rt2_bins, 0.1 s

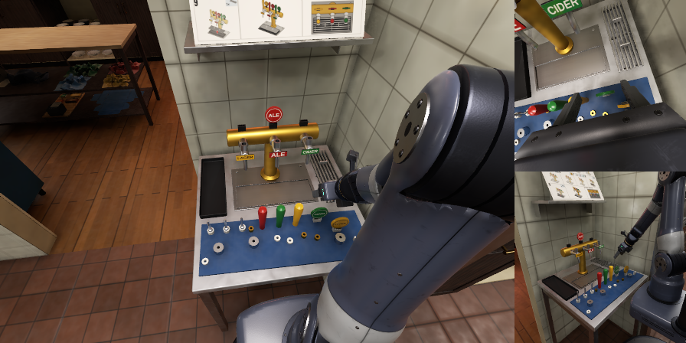R 425 -132 184, 55 0 -83, 1 -100 0, 75. Base. Head -8 47. Camera 19 143 756, 67 -9 -74, -13 -99 0

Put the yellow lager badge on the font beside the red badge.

0 116 119 117 129 128 126 80 128 128 128 128 128
